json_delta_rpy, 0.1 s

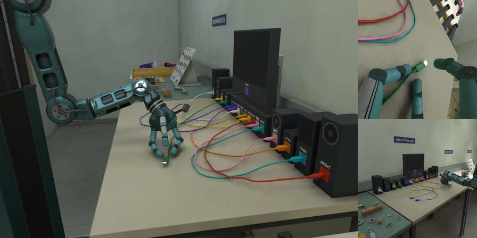R 464 17 877, 31 -76 -57, -75 -56 35, 40, tips 0 -21 153, 37 21 153, -18 11 153. Base. Camera 694 -684 1210, -25 92 -30, 97 25 -3

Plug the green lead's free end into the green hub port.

{"arm": {"position": {"x": 0.0, "y": -1.2, "z": 0.3}, "rotation": {"roll": 3.9, "pitch": 1.2, "yaw": -0.7}}}
